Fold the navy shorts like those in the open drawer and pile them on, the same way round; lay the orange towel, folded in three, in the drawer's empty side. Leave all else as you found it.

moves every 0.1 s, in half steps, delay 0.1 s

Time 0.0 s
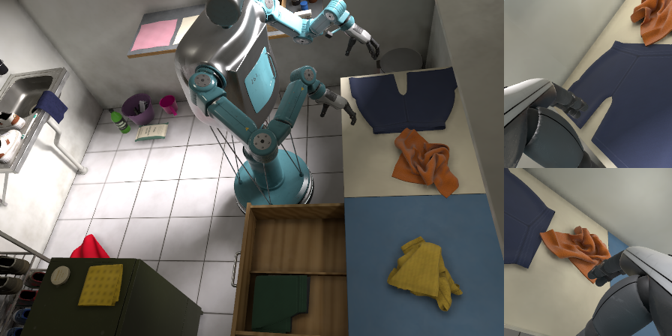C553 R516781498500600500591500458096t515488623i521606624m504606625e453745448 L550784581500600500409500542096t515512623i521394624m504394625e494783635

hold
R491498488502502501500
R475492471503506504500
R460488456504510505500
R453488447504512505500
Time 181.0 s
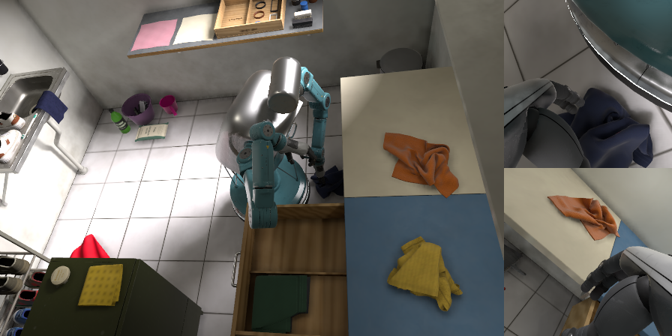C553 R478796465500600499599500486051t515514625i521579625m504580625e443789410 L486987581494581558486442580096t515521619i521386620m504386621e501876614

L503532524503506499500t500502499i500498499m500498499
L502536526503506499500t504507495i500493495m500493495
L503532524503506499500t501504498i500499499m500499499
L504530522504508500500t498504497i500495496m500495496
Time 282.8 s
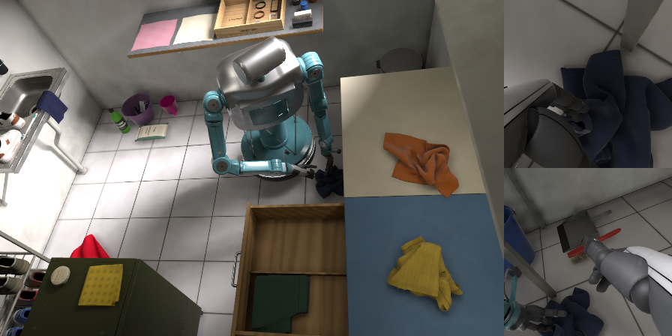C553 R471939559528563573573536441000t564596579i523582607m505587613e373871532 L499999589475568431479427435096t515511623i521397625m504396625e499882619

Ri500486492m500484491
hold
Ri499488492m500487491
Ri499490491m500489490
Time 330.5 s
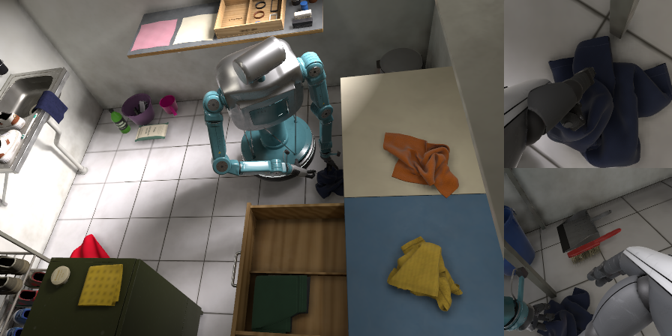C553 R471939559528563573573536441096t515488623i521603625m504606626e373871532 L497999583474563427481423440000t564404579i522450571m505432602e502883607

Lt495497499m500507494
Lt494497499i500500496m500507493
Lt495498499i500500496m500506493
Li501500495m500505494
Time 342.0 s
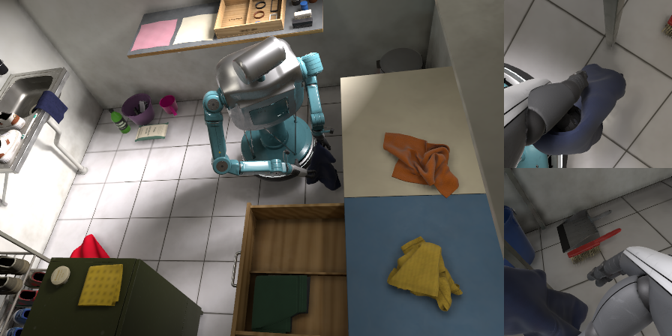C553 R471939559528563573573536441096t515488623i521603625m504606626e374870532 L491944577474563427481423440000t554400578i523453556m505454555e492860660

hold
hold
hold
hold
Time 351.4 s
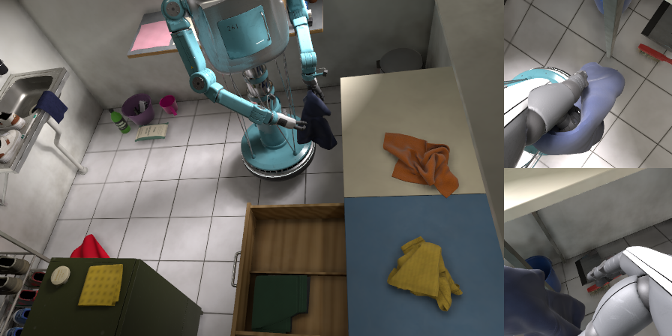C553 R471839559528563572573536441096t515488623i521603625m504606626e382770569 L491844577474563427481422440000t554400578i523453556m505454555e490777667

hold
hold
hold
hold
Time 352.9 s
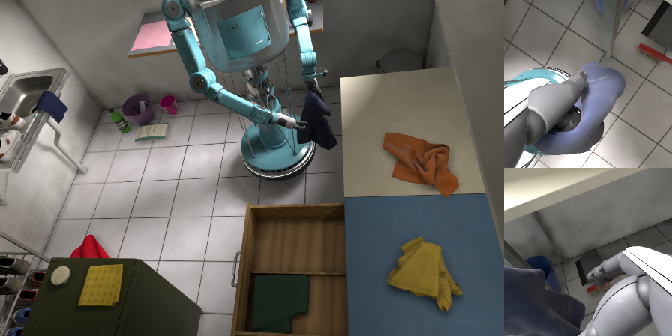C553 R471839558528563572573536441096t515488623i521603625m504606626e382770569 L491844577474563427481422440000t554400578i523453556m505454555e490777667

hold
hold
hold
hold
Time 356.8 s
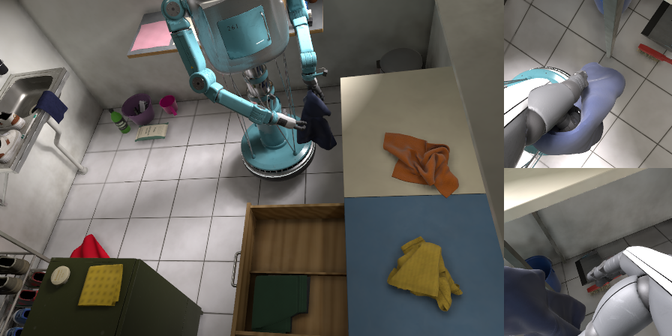C553 R471839558528563572573536441096t515488623i521603625m504606626e382770569 L491844577474563427481422440000t554400578i523453556m505454555e490777667

hold
hold
hold
hold
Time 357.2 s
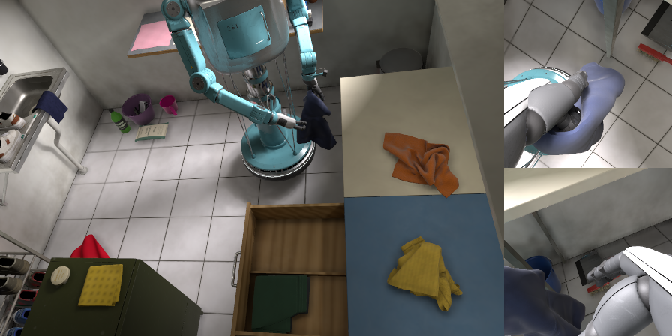C553 R471839558528563572573536441096t515488623i521603625m504606626e382770569 L491844577474563427481422440000t554400578i523453556m505454555e490777667

hold
hold
hold
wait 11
R488496493501504498500 L498490492
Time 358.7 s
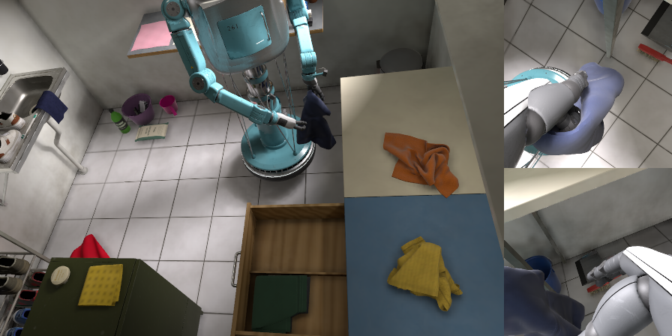C553 R471839558528563572573536441096t515488623i521603625m504606626e382770569 L491844577474563427481422440000t554400578i523453556m505454555e490777667

R476492485501508498500 L497480485497502501500
R468488480499512497500 L496474478496504503500
R466486479499512497500 L497470476494504503500
R464484478499514497500 L496464473494502503500
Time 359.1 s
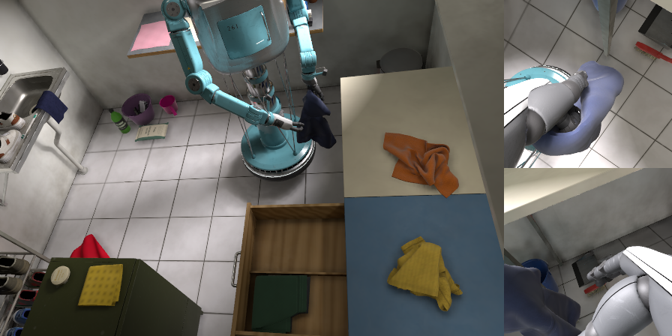C553 R467837556532563571570535438096t515488623i521603625m504606626e376770569 L491841575473562426481421441000t554400578i523453556m505454555e490778665

R461482476501514498500 L496460470494502503500
R457480474502516496500 L497454464494504503500
R456478472500516496500 L496450461491504504500e512504477
R455478473500518496500 L495446459491504504500
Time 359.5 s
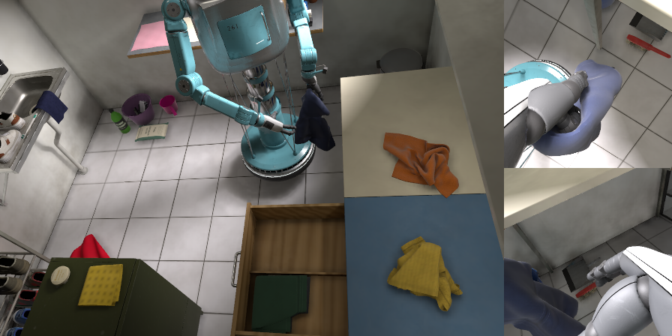C553 R458833550542562566562533429096t515488623i521603625m504606626e362770570 L490831567469557423481418447000t554400578i523453556m505454555e492779661

R455476473500518496500 L495444459491504504500
R455474473500518496500 L493442458491504504500
R457474474499518497500 L496442457491504504500
R459474475500518496500 L496440457491504504500
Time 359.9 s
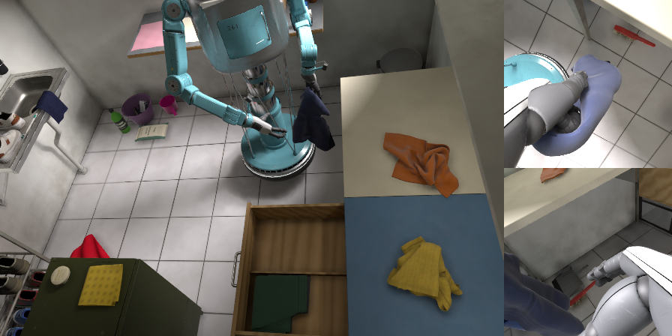C553 R449828544551561560555531422096t515488623i521603625m504606626e353769572 L489820559466551421482414452000t554400578i523453556m505454555e492780656

R461474476500520496500 L495438454491504504500e510506456
R461472479500520496500 L493432451490504506500e512504449
R464470478500520496500 L494430449490504506500e510502444
R464470478500522496500 L493426446490504506500
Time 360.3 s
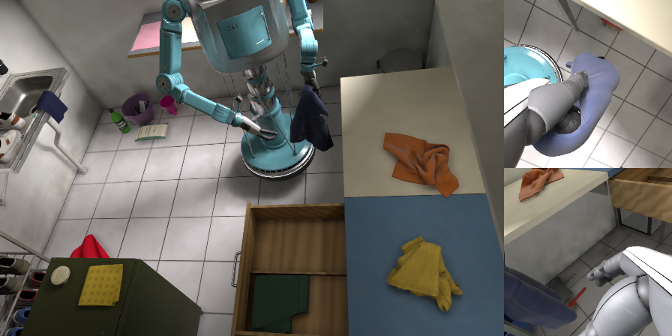C553 R440821538562560551542529414096t515488623i521603625m504606626e341767575 L487804548462543418485410459000t554400578i523453556m505454555e494781643

R463470480500522496500 L494422444488506505500
R463468480500522496500 L493418442489506503500
R465468481500522496500e464486517 L492416439491504504500
R467466482500522496500 L492416439490504506500
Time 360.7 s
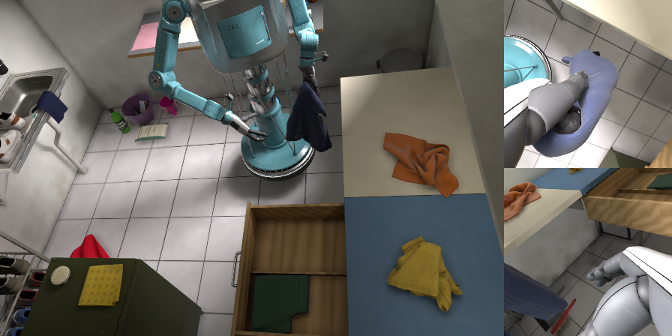C553 R434815534570558541530528409096t515488623i521603625m504606626e335765579 L486790537458537417486407466000t554400578i523453556m505454555e495780632

R468464480500522496500 L493414442488506505500e514478424
R470466484500520496500 L493414446488506505500e535472428
R472466485500520496500 L495416450491504504500e534468430
R475466487499520497500 L495420454491504504500e531464435
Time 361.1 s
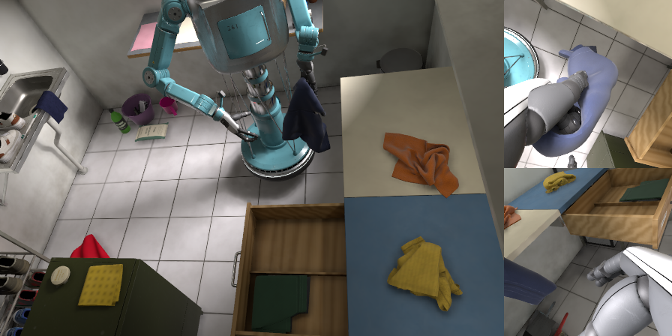C553 R427808530578555529516528405096t515488623i521603625m504606626e329763583 L484771525453528416488404474000t554400578i523453556m505454555e498776615

R477464488499518497500 L493422458491504504500e531462442
R481464490500518496500 L497424464491504504500e522464446
R482464490500516496500 L498428467491504504500e522462451
R482464490499514497500 L497430469493502505500e527460453
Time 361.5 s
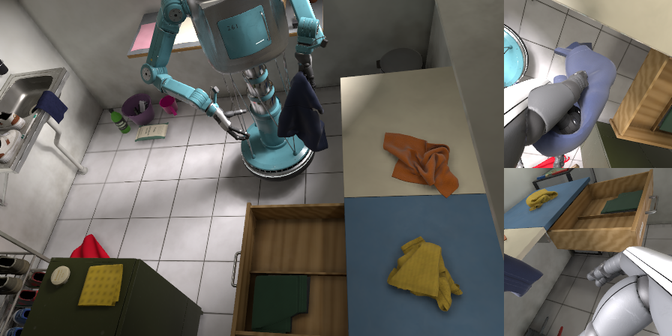C553 R421799526583553516502527404096t515488623i521603625m504606626e325763590 L483752515450521416491402481000t554400578i523453556m505454555e505766599

R482464490499514497500 L496430470494502503500e522456455
R484464491499514497500 L497430471494504503500e526454457
R486462492499512497500 L496430473494504503500e524452461
R486462492499512497500 L497434476494502503500
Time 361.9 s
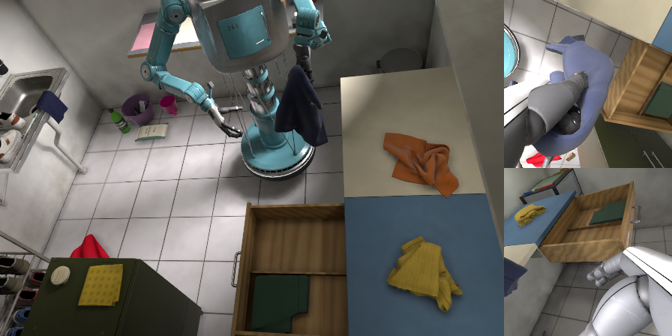C553 R418791524585552507492527404096t515488623i521603625m504606626e324763593 L482737508448516416493401486000t554400578i523453556m505454555e511756590

R486462492499512497500 L498436478495502502500
R489464494499510497500 L497440480495502502500
R491466495499510497500 L498444483495502502500
R492470498501510498500 L499452486495502502500
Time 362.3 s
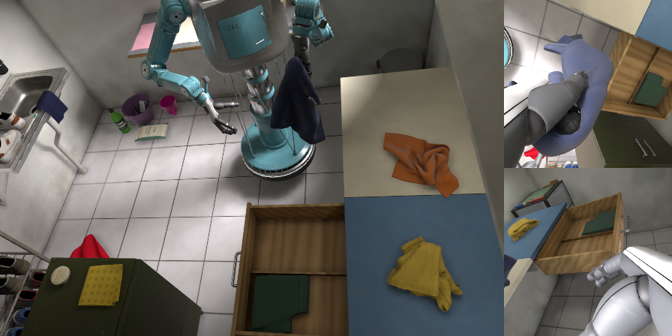C553 R416784522587550501486526405096t515488623i521603625m504606626e324763595 L481725504446512416494401490000t554400578i523453556m505454555e510750585

R494472499501508498500 L499456490495502502500
R496476498498508499500 L499462493496502503500
R498478499498506499500 L500468496
R500488500500504500500 L500482496497500501500
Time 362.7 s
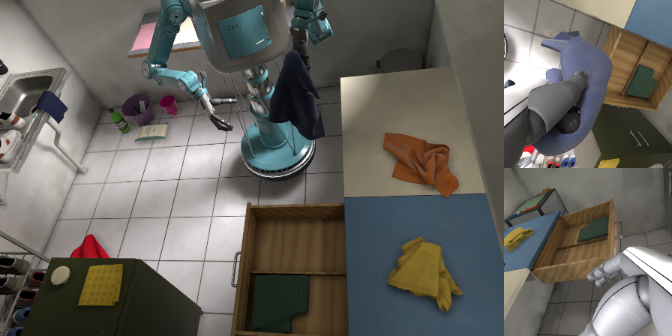C553 R414777522587549494479526406096t515488623i521603625m504606626e325764596 L481715501445508417496400493000t554400578i523453556m505454555e510743579

hold
L500500500
hold
hold
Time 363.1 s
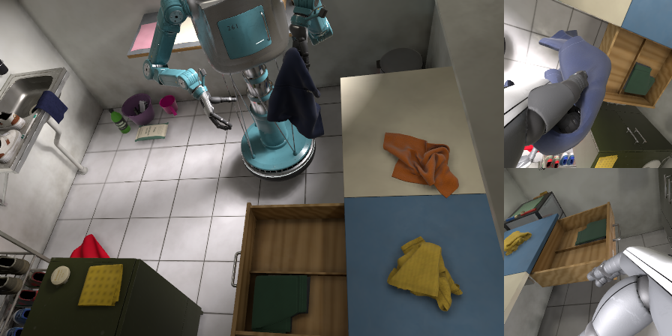C553 R414776521587549493478526406096t515488623i521603625m504606626e326765596 L481713501445507417496400494000t554400578i523453556m505454555e510742579

hold
hold
hold
B501499501
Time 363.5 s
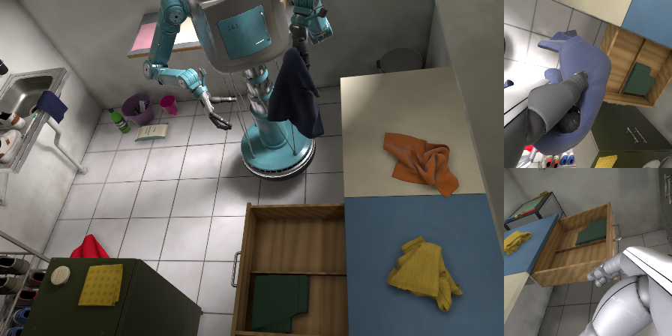C553 R414776521587549493478526406096t515488623i521603625m504606626e326765596 L481713501445507417496400494000t554400578i523453556m505454555e510742579

B503498506
B505495513
B509492522
B512489530
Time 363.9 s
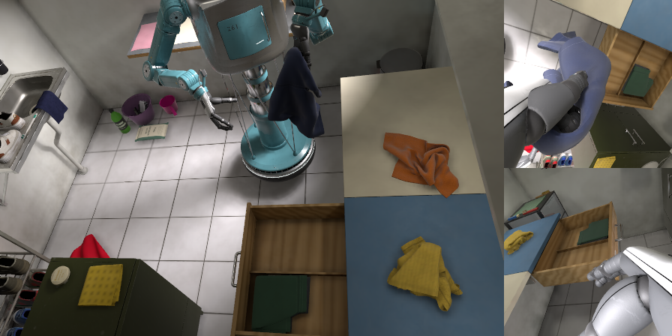C553 R416776519587549496480526406096t515488623i521603625m504606626e326765590 L484713501447507415496400494000t554400578i523453556m505454555e510742580

B516487538
B519484545
B522482551
B524480557
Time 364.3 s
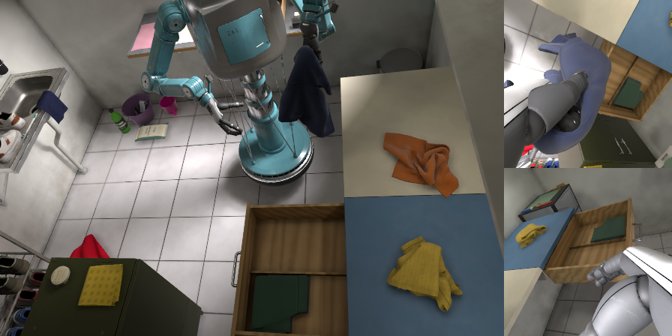C553 R425776511587549505490526404096t515488623i521603625m504606626e328765574 L494713500456507410497400494000t554400578i523453556m505454555e512742581

B527479563
B529477569
B531475573
B532474576
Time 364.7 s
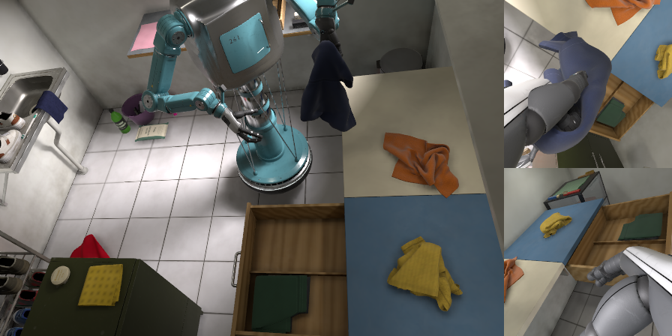C553 R447776498584549524512526404096t515488623i521603625m504606626e339765533 L516713502477507403498400493000t554400578i523453556m505454555e517742586

B533474578
B534474579
B535473580
B535473581
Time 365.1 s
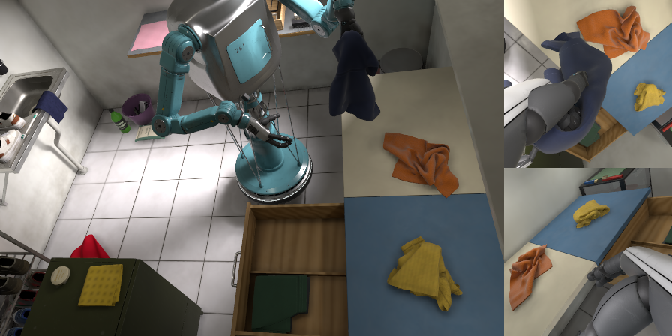C553 R473776489576549543535526410096t515488623i521603625m504606626e361765497 L539713510501507400500400493000t554400578i523453556m505454555e519742591

B534473580
B533474578
B532475575
B530476572
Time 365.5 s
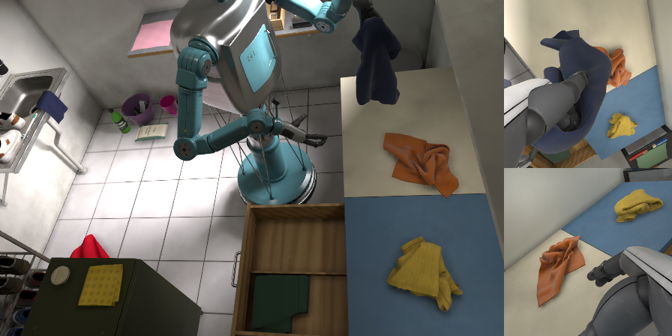C553 R501776486563549561555526421096t515488623i521603625m504606626e390765467 L560713523526507404502400493000t554400578i523453556m505454555e521742597

B528477568
B526479562
B524480556
B522482551
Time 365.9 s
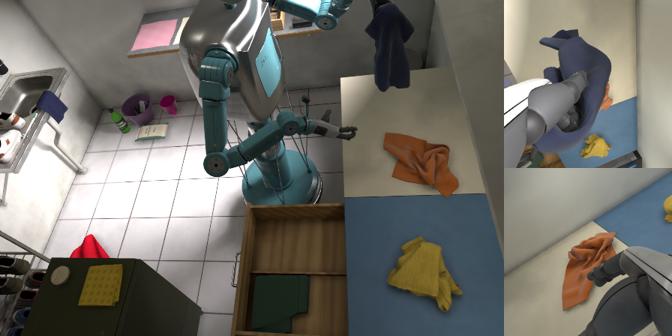C553 R524776490549549572570526434096t515488623i521603625m504606626e418765449 L574713537544507411503400494000t554400578i523453556m505454555e521742602

B518485544
B515488536
B512490528
B508492521
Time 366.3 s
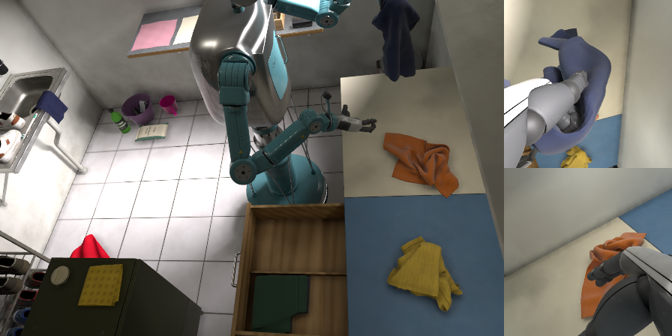C553 R538776494540549578578526444096t515488623i521603625m504606626e436765441 L582713548555507417504400494000t554400578i523453556m505454555e521742605

B505495513
hold
hold
hold
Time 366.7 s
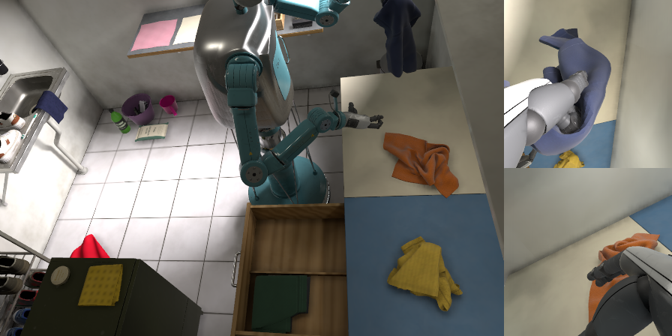C553 R541776496537549579580526446096t515488623i521603625m504606626e439765439 L584713551558507419504400494000t554400578i523453556m505454555e521742605

hold
hold
hold
hold
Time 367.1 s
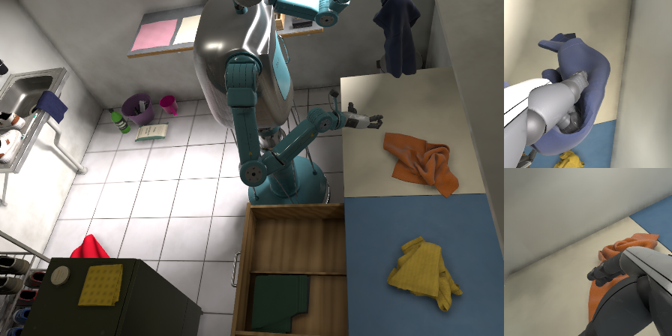C553 R541776496537549579580526446096t515488623i521603625m504606626e439765439 L584713550558507419504400494000t554400578i523453556m505454555e521742605

hold
hold
hold
hold
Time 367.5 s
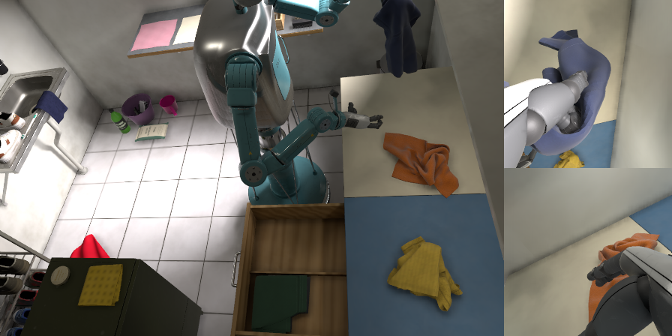C553 R541776496537549579580526446096t515488623i521603625m504606626e439765439 L584713551558507419504400494000t554400578i523453556m505454555e521742605

hold
hold
hold
hold
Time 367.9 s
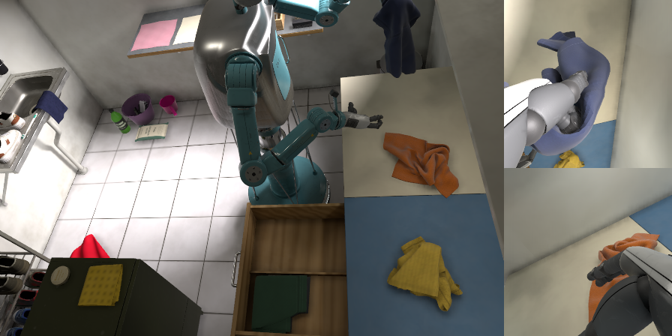C553 R541776496537549579580526446096t515488623i521603625m504606626e439765439 L584713551558507419504400494000t554400578i523453556m505454555e521742605

hold
hold
hold
hold
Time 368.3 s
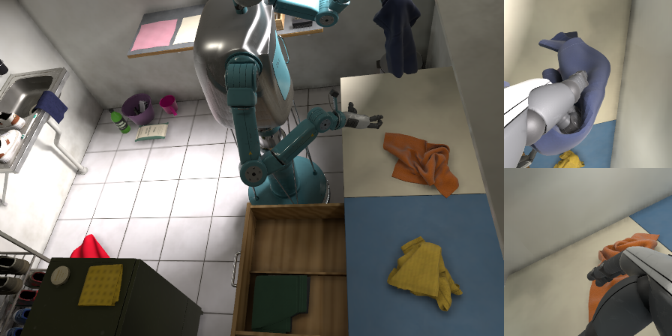C553 R541776496537549579580526446096t515488623i521603625m504606626e439765439 L584713551558507419504400494000t554400578i523453556m505454555e521742605

hold
hold
hold
hold
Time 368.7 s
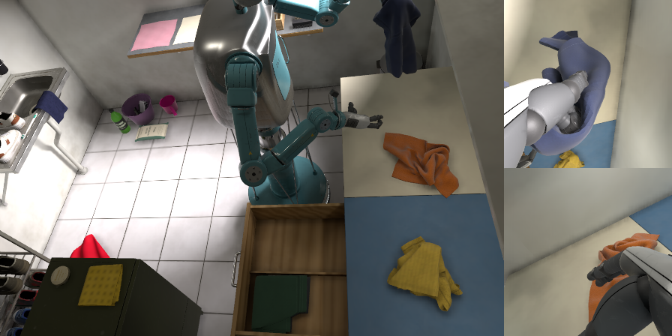C553 R541776496537549579580526446096t515488623i521603625m504606626e439765439 L584713551558507419504400494000t554400578i523453556m505454555e521742605

hold
hold
hold
hold
hold
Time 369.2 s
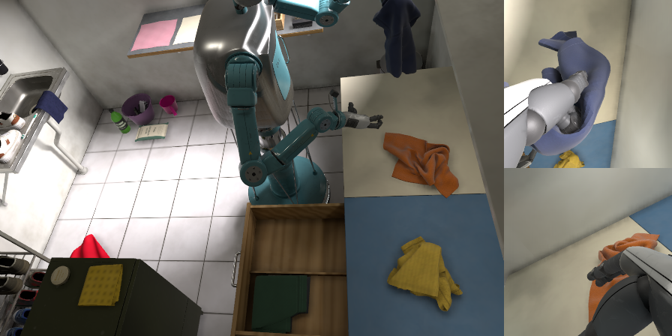C553 R541776496537549579580526446096t515488623i521603625m504606626e439765439 L584713551558507419504400494000t554400578i523453556m505454555e521742605

hold
hold
hold
hold
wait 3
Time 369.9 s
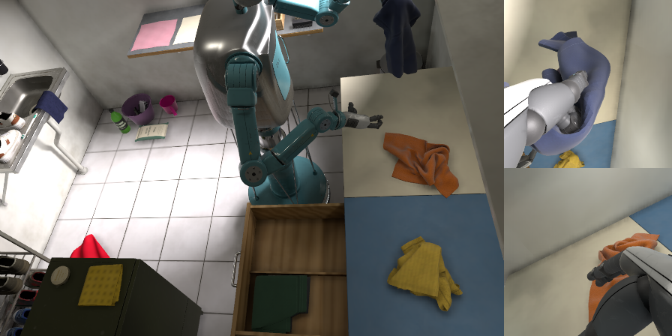C553 R541776496537549579580526446096t515488623i521603625m504606626e439765439 L584713551558507419504400494000t554400578i523453556m505454555e521742605

hold
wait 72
R496500498496496498500t500501501 L481510494502510501500e497506514
R494500494495492497500i500501500m500499500 L463520489502518501500e494512528
R490498493492490498500 L457526488502520501500e490514535
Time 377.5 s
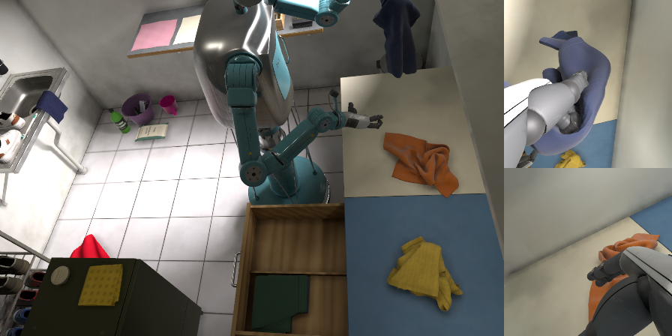C553 R541776495537550579581525447096t515487623i521603625m504606626e439764439 L582714550556508417504400494000t554400578i523453556m505454555e520743607

R490498490490490497500t500503501i501500500m500498500 L458528489503518504500e490512535
R490500490488488496500i500499500m500498500 L461528488504516505500e491508534
R490500490488486496500t500503501i500498501 L463530489505516503500e491510529
R488500489487486495500m500498500 L465530490504516502500e489514521
